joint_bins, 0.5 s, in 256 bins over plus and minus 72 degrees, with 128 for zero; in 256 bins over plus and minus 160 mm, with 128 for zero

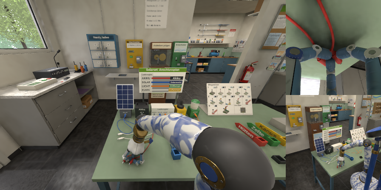R joints 3 5 29 120 16 58 -160, 343 206 770, -15 24 -96, -99 3 16, 9, tips 0 -12 131, 11 8 132, -12 0 131. Torso joints 273. Base. Camera 32 150 1328, 90 -1 -45, -1 -100 0

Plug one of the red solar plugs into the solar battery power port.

127 122 125 115 120 135 184 1 128 128 128 128 128 128 129 128 128 128 128 128 128
